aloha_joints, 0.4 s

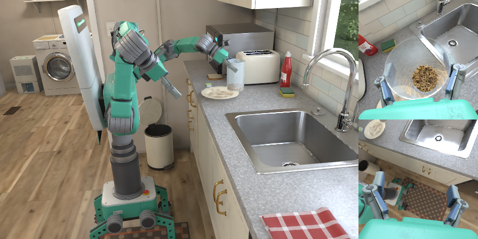R joints 170 -8 -88 100 49 -108 94, 231 -515 1201, 58 36 -73, 17 -93 -32, 116. L joints 120 8 89 76 78 58 49, 638 -65 1114, 73 -41 -54, -49 -87 0, 97. Torso joints 125. Base. Camera 98 -1505 1525, 14 90 -42, 98 -17 -4
[2.092, 0.140, 1.555, 1.319, 1.358, 1.019, 0.852, 0.84, 2.963, -0.135, -1.536, 1.745, 0.858, -1.892, 1.639, 1.00, 0.125, 0.000, 0.000, 0.000]

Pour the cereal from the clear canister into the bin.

[2.157, 0.370, 1.554, 1.623, 1.336, 1.129, 1.003, 0.75, 2.962, -0.133, -1.536, 1.742, 0.858, -1.891, 1.639, 1.00, 0.125, 0.000, 0.000, 0.000]
